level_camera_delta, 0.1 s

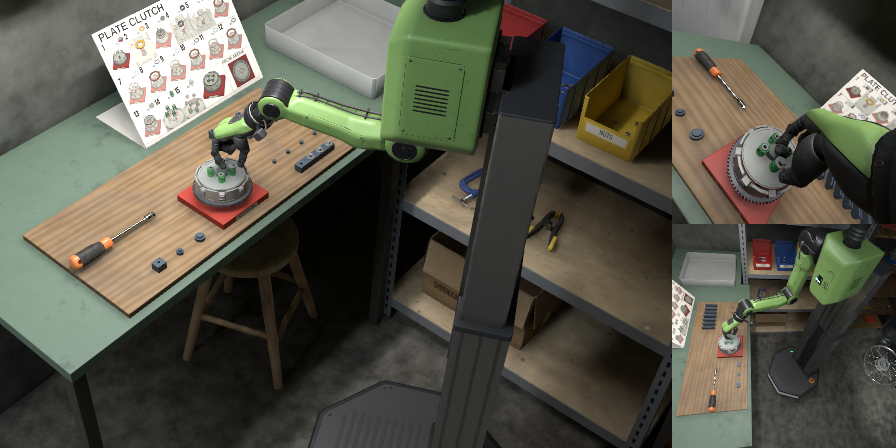R -184 1344 1608, 0 100 0, -93 0 36, 8, tips 5 31 124, 26 63 125, 6 45 77, -10 40 68. Base. Camera 2317, 3 69 73, 100 -4 0

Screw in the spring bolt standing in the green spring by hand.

R500500500500500500495t495504500i504496500m500500499r500500499 B500500500
